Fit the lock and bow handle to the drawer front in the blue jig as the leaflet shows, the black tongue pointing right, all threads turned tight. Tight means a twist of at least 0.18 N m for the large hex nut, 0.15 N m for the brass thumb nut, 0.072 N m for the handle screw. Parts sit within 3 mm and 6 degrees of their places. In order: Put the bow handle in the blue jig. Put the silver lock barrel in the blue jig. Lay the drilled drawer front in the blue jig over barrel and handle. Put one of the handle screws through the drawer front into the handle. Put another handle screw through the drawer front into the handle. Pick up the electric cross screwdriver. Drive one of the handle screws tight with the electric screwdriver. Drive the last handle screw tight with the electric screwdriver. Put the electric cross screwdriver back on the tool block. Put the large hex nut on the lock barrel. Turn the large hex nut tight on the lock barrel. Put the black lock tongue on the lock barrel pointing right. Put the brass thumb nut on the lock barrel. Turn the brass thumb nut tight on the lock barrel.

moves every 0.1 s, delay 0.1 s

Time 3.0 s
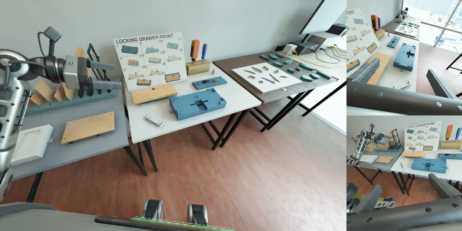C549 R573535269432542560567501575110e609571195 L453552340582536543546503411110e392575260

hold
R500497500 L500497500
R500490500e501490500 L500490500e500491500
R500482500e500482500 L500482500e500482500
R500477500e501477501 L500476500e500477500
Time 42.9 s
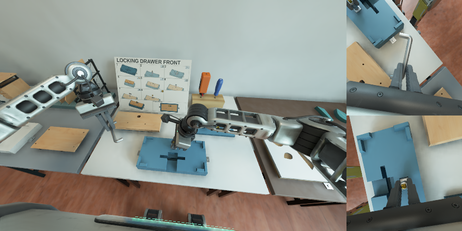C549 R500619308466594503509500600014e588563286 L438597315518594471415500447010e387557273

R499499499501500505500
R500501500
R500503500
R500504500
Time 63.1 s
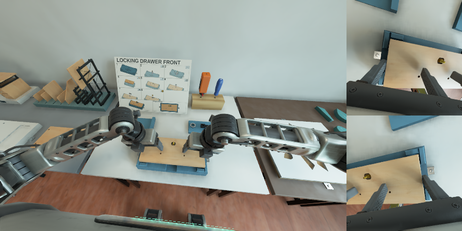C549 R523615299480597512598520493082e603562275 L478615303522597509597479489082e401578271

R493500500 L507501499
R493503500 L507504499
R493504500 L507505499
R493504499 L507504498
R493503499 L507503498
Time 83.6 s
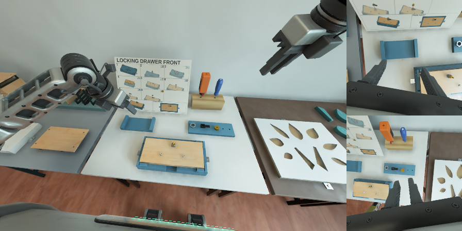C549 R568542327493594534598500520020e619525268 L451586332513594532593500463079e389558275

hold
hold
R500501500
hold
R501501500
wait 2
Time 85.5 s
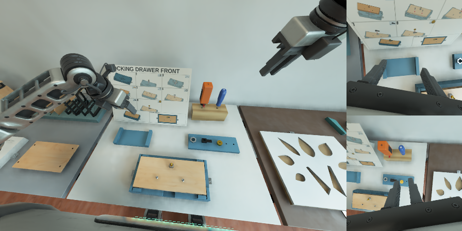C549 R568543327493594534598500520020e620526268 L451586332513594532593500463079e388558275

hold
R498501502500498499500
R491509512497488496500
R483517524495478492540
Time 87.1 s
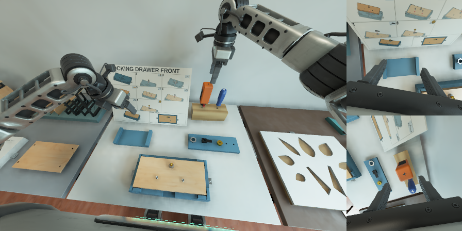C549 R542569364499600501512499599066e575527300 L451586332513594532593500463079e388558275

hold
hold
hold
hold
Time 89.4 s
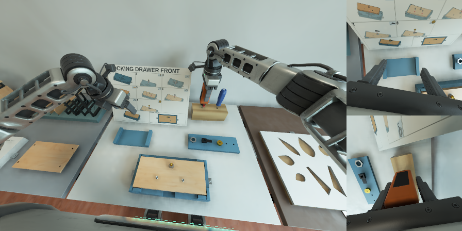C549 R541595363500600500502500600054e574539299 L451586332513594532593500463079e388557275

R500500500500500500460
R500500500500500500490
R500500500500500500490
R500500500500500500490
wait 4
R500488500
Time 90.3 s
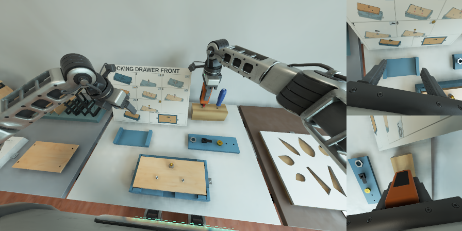C549 R541595363500600500502500600042e574539299 L451586332513594532593500463079e388558275

R500474500
R499458500
R498452497
R495461486
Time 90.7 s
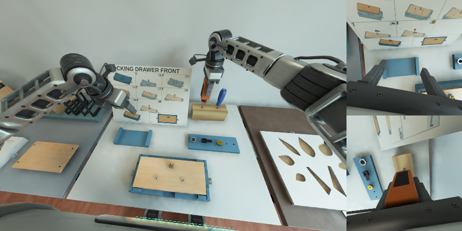C549 R541586363500600500502500600042e575535300 L451586332513594532593500463079e388557275

R491476473
R487490462
R484497455
R483501451
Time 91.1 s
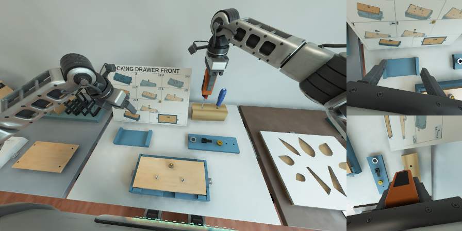C549 R537574354500600501502499600042e582531298 L451586332513594532593500463079e388557275

R483502450
R483501451500500500500e513499494
R482501451e510497495
R483501451e508499496
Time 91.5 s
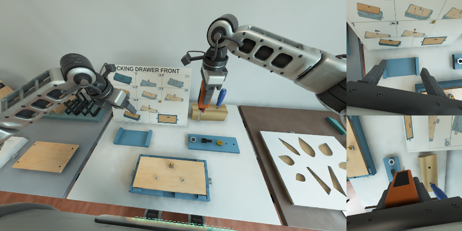C549 R530575333500600501502499600042e590533294 L451586332513594532593500463079e388557275

R483502451e504502498
R483502451
R482501451
R482501451e493495504
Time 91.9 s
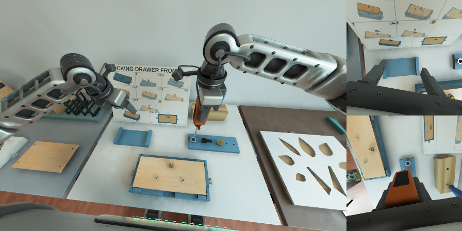C549 R522576310500600501502499600042e591533294 L451586332513594532593500463079e388557275

R482501451e490488506
R482501451e484491508
R482501451e481497510
R483500452e473497510
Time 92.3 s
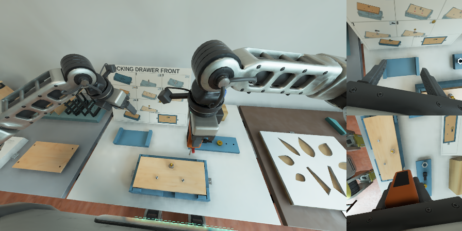C549 R516576291500600501502499600042e587531296 L451586332513594532593500463079e388558275

R484500455
R490500472
R496501490
hold
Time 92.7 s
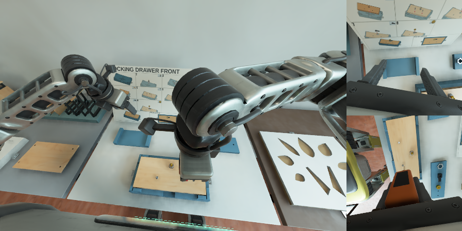C549 R510577274500600501502499600042e577530300 L451587332513594532593500463079e389558275

hold
R500502500
R500505499
R499507498
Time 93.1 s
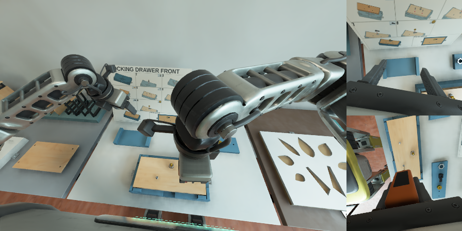C549 R510578274500600501502499600042e576531300 L451587332513594532593500463079e388558275

R499507498
R499506499
R500504500
R500503500
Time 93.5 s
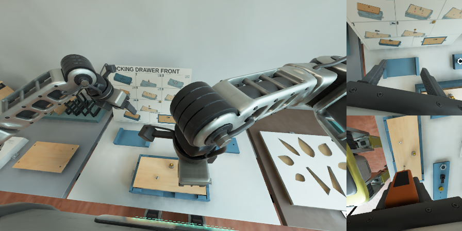C549 R509581273500600501502499600042e576533300 L451587332513594532593500463079e388558275

R500503500
R500502500500500501500
hold
hold
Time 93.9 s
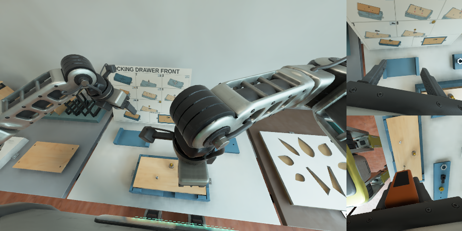C549 R509582273500600501502499600042e576533300 L451587332513594532593500463079e388558275

hold
hold
hold
R500503500
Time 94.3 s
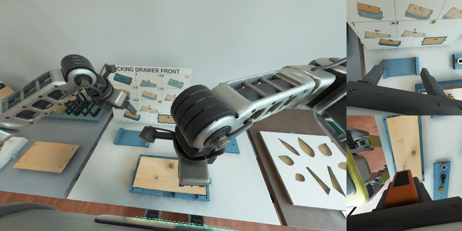C549 R509582273500600500502500600042e576533300 L451587332513594532593500463079e388558275

hold
R499504500
hold
hold
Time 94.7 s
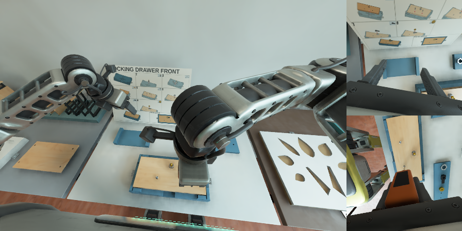C549 R509582273500600501502499600042e576533300 L451587332513594532593500463079e388558275

R500504500
hold
hold
hold
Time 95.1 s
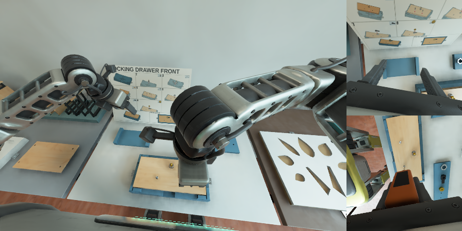C549 R509582273500600501502499600042e576533300 L451587332513594532593500463079e388558275

R500504500
hold
hold
R499504500
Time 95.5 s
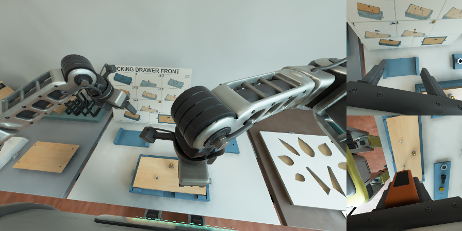C549 R509583273500600501502499600042e576534300 L451587332513594532593500463079e388558275

hold
hold
R500504500
hold
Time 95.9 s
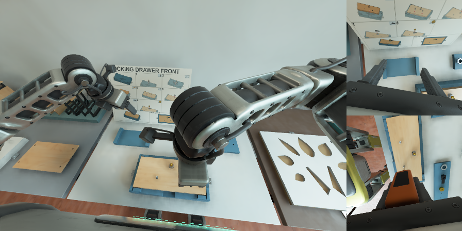C549 R509583273500600501502499600042e576534300 L451587332513594532593500463079e388558275

R500504500
hold
hold
R500504500
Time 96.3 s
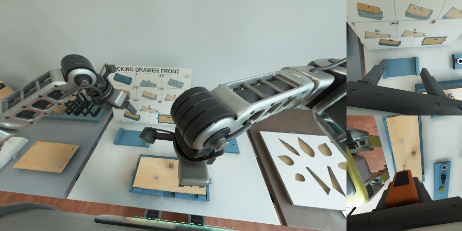C549 R509583273500600501502499600042e576534300 L451587332513594532593500463079e388558275

hold
R500505500
hold
R499504500
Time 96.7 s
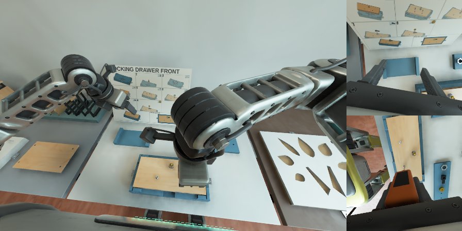C549 R509583273500600501502499600042e576534300 L451587332513594532593500463079e388558275

hold
hold
R500504500
hold
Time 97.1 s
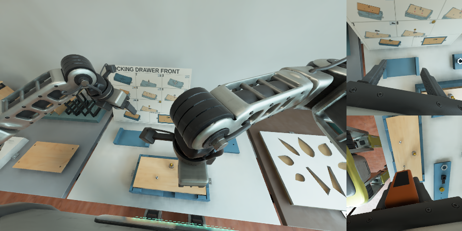C549 R509583273500600500502500600042e576534300 L451587332513594532593500463079e388558275

R500505501
hold
hold
R500504501
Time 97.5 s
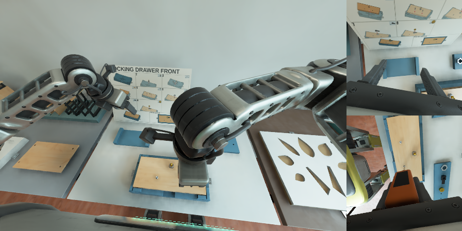C549 R509583273500600500501500600042e576534300 L451587332513594532593500463079e388558275

hold
R500504500
hold
hold
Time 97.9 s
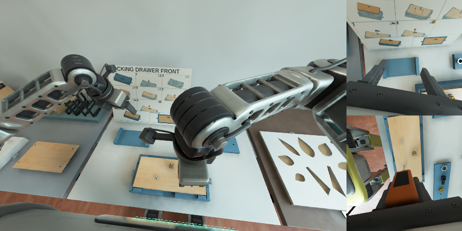C549 R509583273500600500500500600042e576534300 L451587332513594532593500463079e388558275

R500505500
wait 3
R500504501
hold
hold
R500503501500499501500
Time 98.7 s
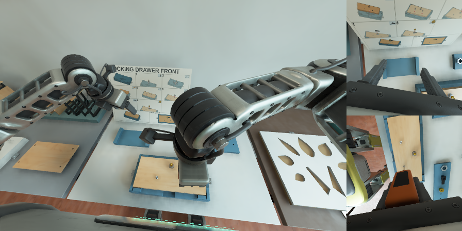C549 R509583273500600500501500600042e576534300 L451587332513594532593500463079e388558275

R500503500500497501500
R500501500
R499499500
R499497500500499500500
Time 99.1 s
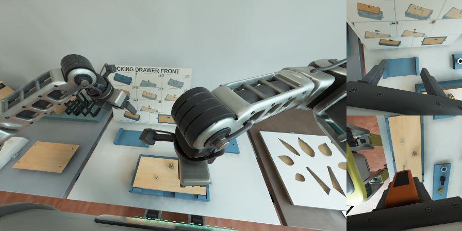C549 R510583273500600500498500600042e576534299 L451587332513594532593500463079e388558275

R499496500
R500496500
hold
hold
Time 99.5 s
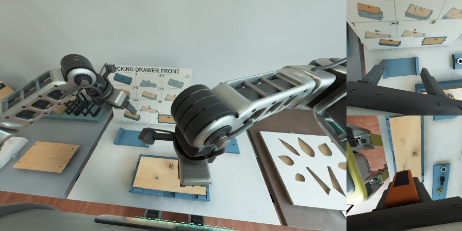C549 R509582273500600500497500600042e576533299 L451587332513594532593500463079e388558275

hold
R496489500
R489480501
R473485503
R457496505
